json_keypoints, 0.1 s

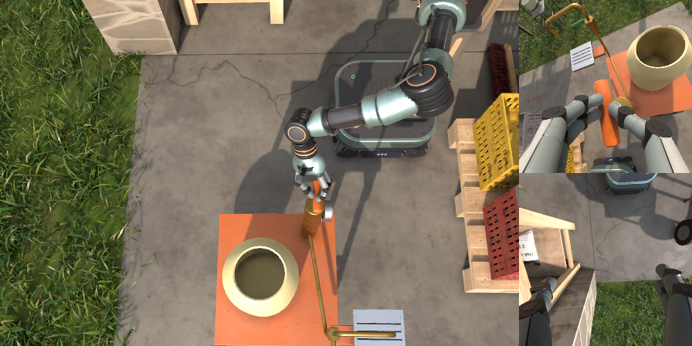R 655 -238 1033, 0 0 -100, 0 100 0, 126, tips 0 -75 146, 12 74 147, -12 74 147. L 386 679 1039, -20 53 -83, 90 -23 -36, 7, tips 0 13 146, 12 -11 146, -12 -13 148. Camera 477 1068 2421, 5 -31 -95, -100 -1 -4
{"right": {"points": [655.7, -237.5, 1152.5, 655.4, -310.7, 1032.6, 655.4, -164.6, 1032.5], "thumb": [0.0, -74.9, 145.6], "index": [11.5, 73.6, 146.7], "middle": [-11.5, 73.6, 146.7]}, "left": {"points": [409.8, 615.4, 1137.6, 398.8, 675.8, 1033.6, 374.0, 682.2, 1043.6], "thumb": [0.0, 12.5, 145.9], "index": [11.5, -10.9, 146.2], "middle": [-11.5, -13.2, 147.9]}}

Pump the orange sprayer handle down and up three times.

{"right": {"points": [656.0, -237.0, 1152.5, 655.8, -310.2, 1032.6, 655.8, -164.1, 1032.4]}, "left": {"points": [410.3, 616.3, 1176.0, 397.3, 677.0, 1072.7, 376.1, 682.4, 1081.2], "thumb": [0.0, 12.3, 146.0], "index": [11.5, -10.4, 146.1], "middle": [-11.5, -5.0, 144.9]}}
